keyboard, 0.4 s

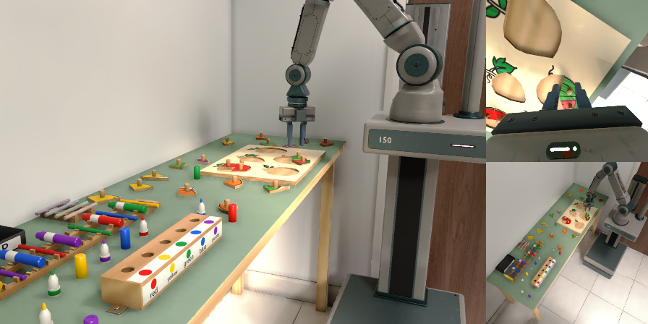R 179 306 1528, 0 100 0, 98 0 18, 30. Base. Camera 369, 0 24 97, 100 -1 0

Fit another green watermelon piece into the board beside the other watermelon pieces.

> a31 r8 w95 q12
